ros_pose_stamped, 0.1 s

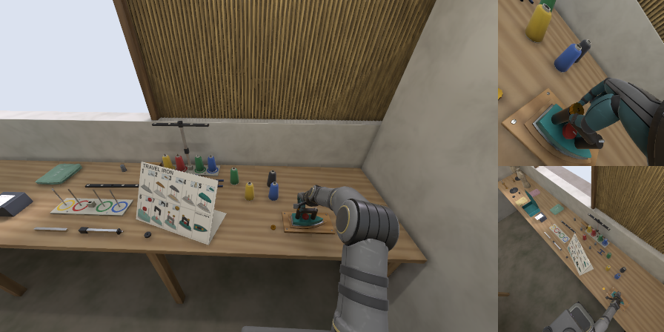R 626 -52 898, 0 0 -100, 100 9 0, 8, tips 13 28 103, 12 58 105, 6 38 53. Base. Camera 28 162 1575, 80 3 -59, 4 -100 0
pose: {position: {x: 0.6263, y: -0.0519, z: 0.8977}, orientation: {x: 0.676, y: 0.737, z: -0.001, w: 0.001}}
gripper: {position: 0.0077}
thumb: {thumb_x: 0.0129, thumb_y: 0.0278, thumb_z: 0.1028}
index: {index_x: 0.0122, index_y: 0.0582, index_z: 0.1047}
middle: {middle_x: 0.0057, middle_y: 0.0380, middle_z: 0.0535}
base: {forward: 0.0000, left: 0.0000, turn_left: 0.000}

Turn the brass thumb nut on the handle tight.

pose: {position: {x: 0.6264, y: -0.0529, z: 0.8997}, orientation: {x: 0.677, y: 0.736, z: -0.002, w: 0.001}}
gripper: {position: 0.0000}
thumb: {thumb_x: 0.0199, thumb_y: 0.0686, thumb_z: 0.0749}
index: {index_x: 0.0242, index_y: 0.0090, index_z: 0.0678}
middle: {middle_x: 0.0057, middle_y: 0.0378, middle_z: 0.0528}
base: {forward: 0.0000, left: -0.0003, turn_left: 0.000}
